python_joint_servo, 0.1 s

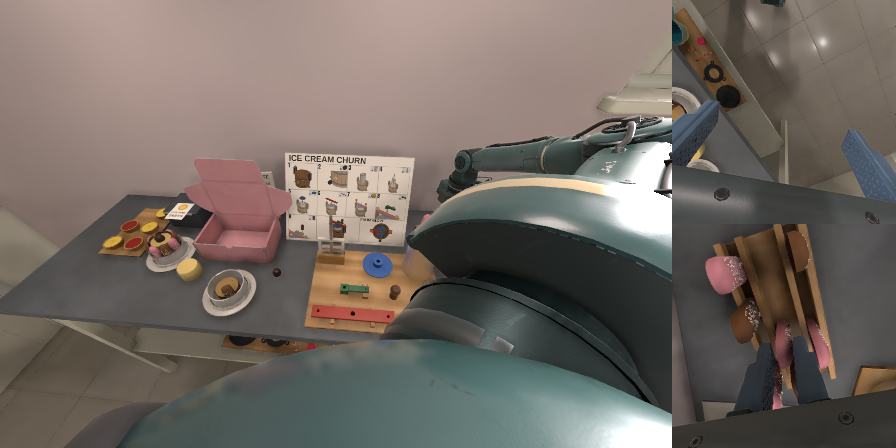R joints 70 99 -103 74 103 -60 -89, 234 -684 75, -1 0 -100, -86 51 1, 17. L joints 117 63 -82 129 121 -106 71, 300 230 386, 0 0 -100, 0 100 0, 110. Torso joints 470. Base. Head -43 45. Camera 89 -56 581, 52 -49 -70, -69 -73 0
right.servo_j([1.224, 1.735, -1.806, 1.291, 1.804, -1.043, -1.551])
right.gripper.move(0.017)
left.servo_j([2.043, 1.095, -1.430, 2.244, 2.104, -1.849, 1.244])
left.gripper.move(0.110)
torso.move(0.470)
base.move(0.000, 0.000, 0.000)
head.move(-0.756, 0.780)

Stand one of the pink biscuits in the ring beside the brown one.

right.servo_j([1.221, 1.735, -1.810, 1.295, 1.803, -1.029, -1.548])
